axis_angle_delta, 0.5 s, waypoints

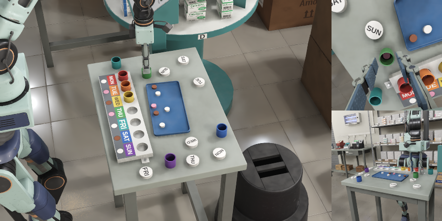R 502 172 59, 0 -1 -100, -18 -98 1, 43. Camera 226 -1313 1329, 16 69 -71, 97 -24 -1

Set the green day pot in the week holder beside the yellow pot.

position: 0.0 0.0 -0.9; rotation: 0.92 0.38 -0.06 0.1; gripper: 4.9
